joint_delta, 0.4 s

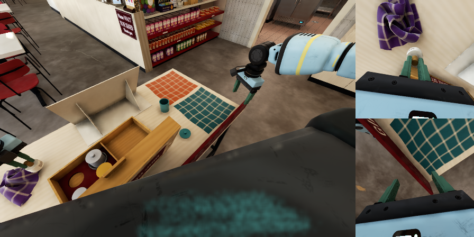R joints 118 62 -124 84 101 -72 -72, 484 -468 184, 0 1 -100, 100 1 0, 85. L joints 99 68 -108 85 -90 69 -113, 457 493 113, 1 1 -100, 76 -65 0, 17. Torso joints 502. Base. Head -17 52. Camera 107 -22 620, 59 -18 -78, -30 -96 0

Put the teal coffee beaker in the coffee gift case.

R500500500501500500501500 L504595503608468510578484 B500500500 E499500
